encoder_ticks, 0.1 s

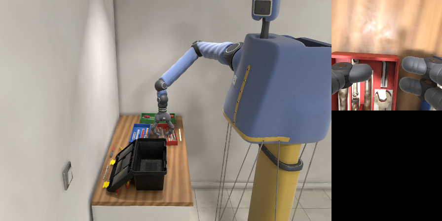R joints 54 84 -89 117 -56 -12 121, 459 -528 85, 2 13 -99, 100 -6 1, 37, tips 0 -31 159, 15 29 161, -15 29 160. Torso joints 904. Base. Camera 718 1294 1061, -14 -91 -39, -99 15 1
2667,3000,1037,3381,1412,1907,3426,37,0,-31,159,15,29,161,-15,29,160,904,0,0,2048

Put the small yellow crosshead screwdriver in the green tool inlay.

2667,3005,1041,3380,1421,1939,3414,40,0,-33,160,15,30,160,-15,30,160,904,0,0,2048
